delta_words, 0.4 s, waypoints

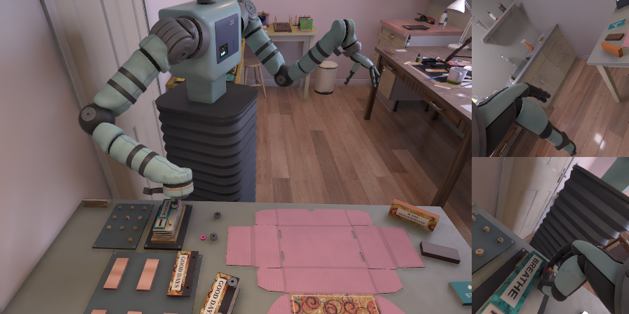R -206 642 683, -21 98 1, 6 0 100, 5, tips 16 26 90, 15 49 92, 5 38 54. L 457 403 1060, 0 100 0, -92 0 40, 81, tips 13 10 103, 18 -89 104, 3 -90 105. Base. Camera 1519, -1 57 82, 100 3 0

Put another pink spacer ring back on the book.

R right 0 tipaway 0 open 5t499495500i499506500m500500501 L right 0 B500500500
